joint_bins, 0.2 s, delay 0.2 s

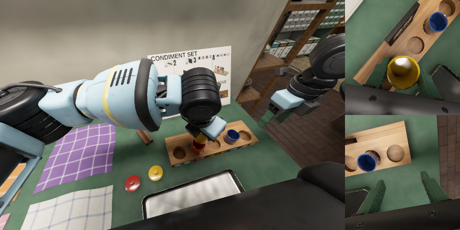R joints 113 83 -67 127 98 -103 40, 375 -392 160, 0 -1 -100, 7 -100 2, 66. L joints 121 -2 -84 102 77 -80 46, 396 -161 139, 19 -31 -93, -86 -52 0, 49. Torso joints 363. Base. Head -12 48. Camera 207 -16 462, 65 -14 -74, -21 -98 0

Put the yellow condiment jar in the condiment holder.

128 128 128 128 128 128 128 153 125 116 125 112 124 132 122 104 128 128 128 128 128 128
